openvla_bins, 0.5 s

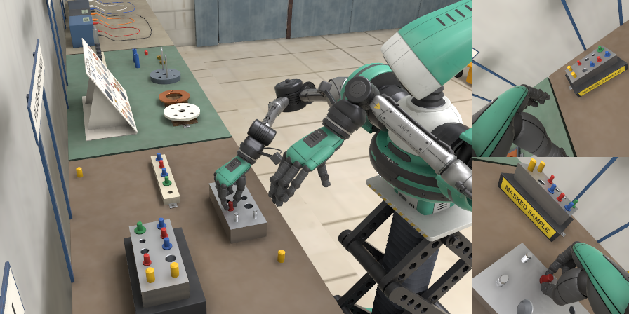R -15 134 1349, -3 87 49, -85 24 -47, 2, tips 15 35 124, 16 60 126, 7 45 62, -10 43 56, -22 42 51. L 129 62 958, 0 86 52, 93 -19 32, 96, tips 15 12 123, 21 -106 124, 4 -106 125, -13 -107 122, -28 -104 102. Base. Camera 880, 0 -86 -52

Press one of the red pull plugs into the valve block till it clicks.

106 98 135 128 128 128 31 128 122 128 127 133 128 128 126 131 128 127 130 128 127 129 128 128 128 128 128 128 255 128 128 128 128 128 128 128 128 128 128 128 128 128 128 128 128 128 128
